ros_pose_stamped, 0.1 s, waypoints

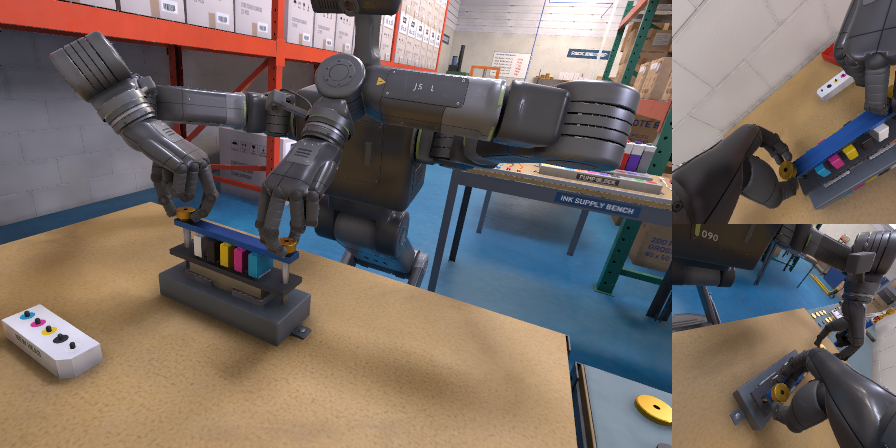R 486 -105 940, 0 -1 -100, -41 91 -1, 25, tips 15 27 124, 24 67 125, 7 67 125, -10 43 56, -22 42 51. L 488 83 941, -1 0 -100, -100 3 1, 25, tips 16 -27 124, 24 -65 125, 7 -68 125, -10 -43 56, -22 -42 51. Base. Camera 884 332 1161, -84 -38 -38, -44 89 9
right_pose: {position: {x: 0.4862, y: -0.1052, z: 0.9395}, orientation: {x: -0.210, y: 0.978, z: -0.004, w: 0.001}}
right_gripper: {position: 0.0247}
right_thumb: {thumb_x: 0.0146, thumb_y: 0.0274, thumb_z: 0.1239}
right_index: {index_x: 0.0241, index_y: 0.0672, index_z: 0.1253}
right_middle: {middle_x: 0.0066, middle_y: 0.0669, middle_z: 0.1249}
right_ring: {ring_x: -0.0103, ring_y: 0.0430, ring_z: 0.0559}
right_little: {little_x: -0.0221, little_y: 0.0419, little_z: 0.0508}
left_pose: {position: {x: 0.4878, y: 0.0828, z: 0.9412}, orientation: {x: 0.697, y: -0.717, z: -0.003, w: 0.002}}
left_gripper: {position: 0.0249}
left_thumb: {thumb_x: 0.0164, thumb_y: -0.0267, thumb_z: 0.1243}
left_index: {index_x: 0.0238, index_y: -0.0653, index_z: 0.1249}
left_middle: {middle_x: 0.0066, middle_y: -0.0677, middle_z: 0.1248}
left_ring: {ring_x: -0.0102, ring_y: -0.0426, ring_z: 0.0559}
left_little: {little_x: -0.0220, little_y: -0.0421, little_z: 0.0510}
base: {forward: 0.0000, left: 0.0000, turn_left: 0.000}

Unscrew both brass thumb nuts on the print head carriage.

right_pose: {position: {x: 0.4858, y: -0.1052, z: 0.9402}, orientation: {x: -0.043, y: 0.999, z: -0.002, w: 0.000}}
right_gripper: {position: 0.0266}
right_thumb: {thumb_x: 0.0146, thumb_y: 0.0267, thumb_z: 0.1239}
right_index: {index_x: 0.0240, index_y: 0.0675, index_z: 0.1253}
right_middle: {middle_x: 0.0068, middle_y: 0.0686, middle_z: 0.1250}
right_ring: {ring_x: -0.0106, ring_y: 0.0424, ring_z: 0.0557}
right_little: {little_x: -0.0214, little_y: 0.0410, little_z: 0.0515}
left_pose: {position: {x: 0.4872, y: 0.0843, z: 0.9430}, orientation: {x: 0.567, y: -0.823, z: -0.004, w: 0.000}}
left_gripper: {position: 0.0259}
left_thumb: {thumb_x: 0.0155, thumb_y: -0.0277, thumb_z: 0.1241}
left_index: {index_x: 0.0238, index_y: -0.0661, index_z: 0.1249}
left_middle: {middle_x: 0.0067, middle_y: -0.0693, middle_z: 0.1248}
left_ring: {ring_x: -0.0102, ring_y: -0.0426, ring_z: 0.0557}
left_little: {little_x: -0.0213, little_y: -0.0413, little_z: 0.0519}
base: {forward: 0.0004, left: 0.0002, turn_left: 0.000}
